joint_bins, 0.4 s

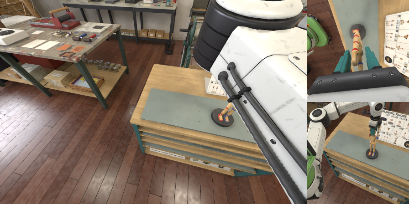R joints -17 98 87 77 -96 -95 44, 832 -224 1169, 1 1 -100, 97 -25 1, 42. Torso joints 507. Base. Camera 518 194 1421, 62 -1 -79, -1 -100 0

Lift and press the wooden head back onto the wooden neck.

128 126 129 129 129 129 128 113 128 128 128 128
